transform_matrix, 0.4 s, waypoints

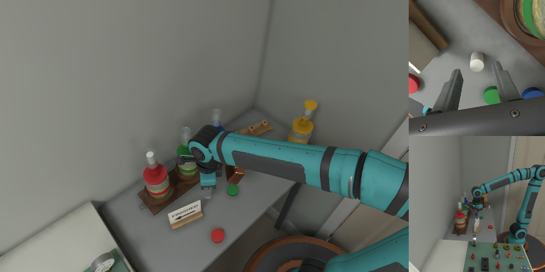R 501 48 846, 0 0 -100, 71 -71 0, 42. Camera 194 389 1595, 46 -50 -73, -75 -67 -2
matrix: 0.708 0.707 0.003 0.501 0.707 -0.708 0.000 0.048 0.002 0.002 -1.000 0.846; gripper: 0.042

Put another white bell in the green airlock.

matrix: 0.708 0.707 0.002 0.501 0.707 -0.708 0.000 0.048 0.001 0.001 -1.000 0.824
